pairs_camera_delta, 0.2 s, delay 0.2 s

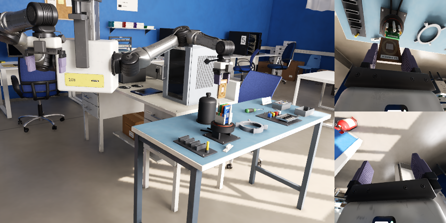R -411 -148 931, -5 95 30, 100 5 0, 94. L 286 -159 1438, -5 95 29, 77 -15 62, 57. Base. Camera 575, 5 -95 -30

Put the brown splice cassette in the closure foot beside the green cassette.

R: position x=+0 y=+0 z=+0 | L: position x=+9 y=+18 z=+17 rotation rx=+0.2 ry=+0.0 rz=-0.2 grip=-9 | base forward=+0 left=+0 turn_left=+0.0
